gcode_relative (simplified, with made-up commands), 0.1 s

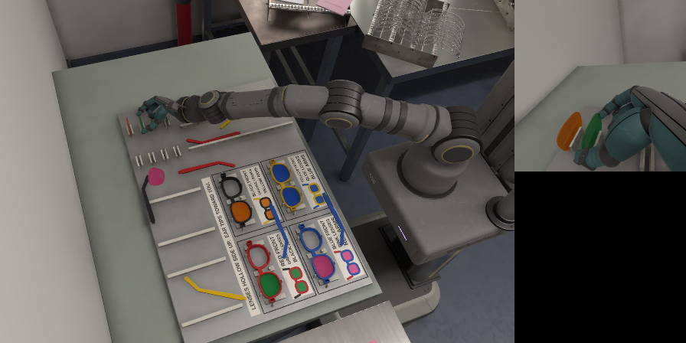R 672 -384 38, 81 7 -58, 1 -99 -12, 33, tips 13 8 105, 13 70 105, 5 37 62. Base. Camera 755 419 1088, -25 -46 -85, -93 35 9

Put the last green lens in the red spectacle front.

G91 G1 X-2.3 Y6.1 Z9.4 A-0.1 B0.9 C0.0 S31.0
